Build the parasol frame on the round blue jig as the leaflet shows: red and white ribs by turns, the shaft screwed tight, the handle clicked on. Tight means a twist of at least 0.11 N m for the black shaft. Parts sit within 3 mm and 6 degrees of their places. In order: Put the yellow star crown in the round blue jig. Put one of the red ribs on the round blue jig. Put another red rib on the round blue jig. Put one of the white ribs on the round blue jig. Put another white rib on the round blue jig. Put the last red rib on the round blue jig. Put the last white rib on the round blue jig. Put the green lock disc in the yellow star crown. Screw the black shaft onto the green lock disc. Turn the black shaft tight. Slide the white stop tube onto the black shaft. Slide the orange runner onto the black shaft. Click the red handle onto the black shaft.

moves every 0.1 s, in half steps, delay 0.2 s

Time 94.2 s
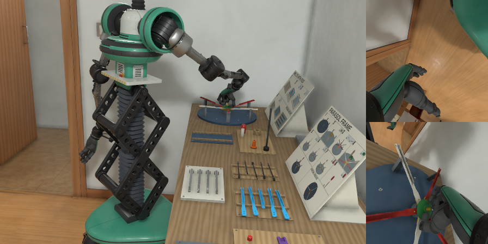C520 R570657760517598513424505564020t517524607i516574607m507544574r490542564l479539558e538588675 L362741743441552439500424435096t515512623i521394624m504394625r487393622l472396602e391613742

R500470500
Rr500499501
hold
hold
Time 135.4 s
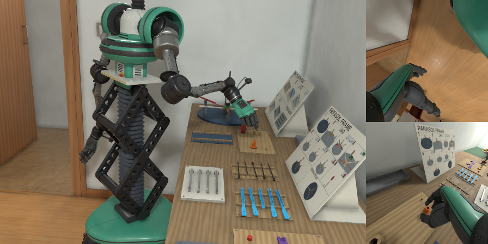C520 R587647645539591517537502407012t515528624i515567626m507543574r490540566l478539559e497596602 L363741743441552439500424435096t515512623i521394624m504394625r487393622l472396602e392613742

hold
R497506499
R498500501
R500500500
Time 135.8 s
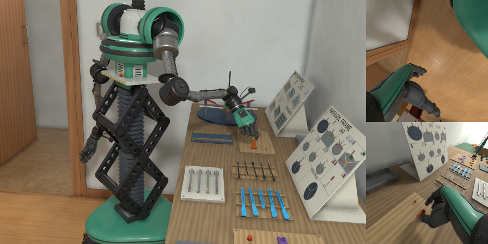C520 R588655638540591512527501404012t515528624i515567626m507543574r490540566l478539559e496599604 L363741743441552439500424435096t515512623i521394624m504394625r487393622l472396602e392613742

R501502502502500499500
R501510502
R501520502501500497500
R500526500
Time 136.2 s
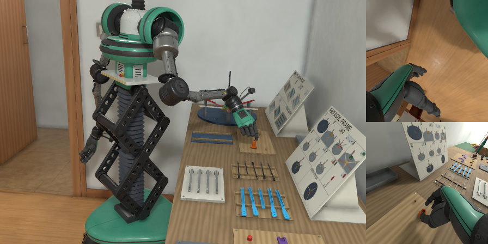C520 R588656639540591513527502404012t515528624i515567626m507543574r490540566l478539559e495599604 L362741743441552439500424435096t515512623i521394624m504394625r487393622l472396602e392613742

R499530498
R500528500e503502503
R500520500
R500508500
